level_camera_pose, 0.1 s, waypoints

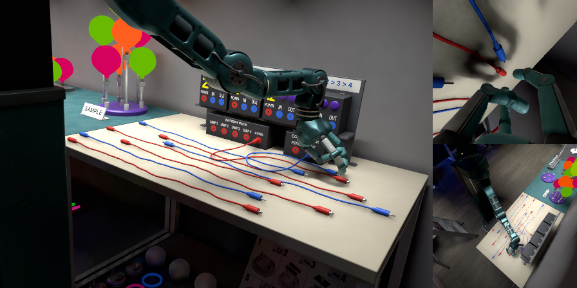R 351 330 935, 61 74 -28, 67 -67 -31, 40, tips 0 30 106, 23 14 153, -24 14 153. Base. Camera 367, 2 29 96, 100 -8 0
R588583484561574472567433469040t500500500i500500500m500500500 B500500500

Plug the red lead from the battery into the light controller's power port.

R588590484561574472567433469039
